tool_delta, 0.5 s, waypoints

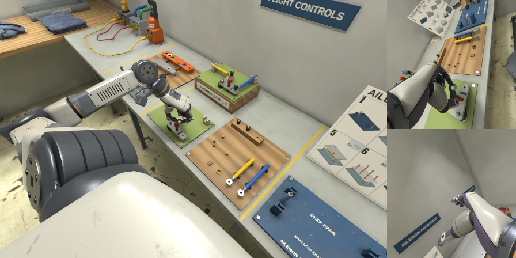R 603 76 -119, 58 26 77, 80 -36 -48, 96, tips 15 -12 123, 21 106 124, 4 106 125, -13 107 122, -28 104 102. L -50 513 464, 0 100 0, -99 0 14, 9, tips 17 -28 107, 18 -59 109, 6 -44 66, -10 -42 59, -21 -41 53. Base. Head 49 50. Camera 605, 0 77 64, 100 0 0

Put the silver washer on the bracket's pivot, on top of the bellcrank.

R500500500500500500500 L457552545499499486496t500498499i500504498m500500500r500500500l500501500 B500500500 E500500
